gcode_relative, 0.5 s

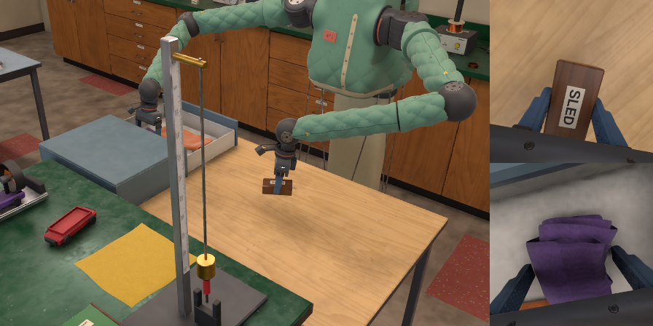R 739 -528 38, 15 1 -99, 3 -100 0, 104. L 748 153 98, 8 -11 -99, -82 -57 0, 51. Base. Camera 1967 1015 1065, -66 -55 -51, -64 76 2

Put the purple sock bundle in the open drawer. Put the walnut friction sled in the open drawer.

T1 G91 G1 X-34.8 Y-1.7 Z92.5 A0.1 B0.1 C0.0 S104.1
T2 G91 G1 X-12.2 Y-110.7 Z21.6 A-0.1 B-0.3 C19.3 S41.8
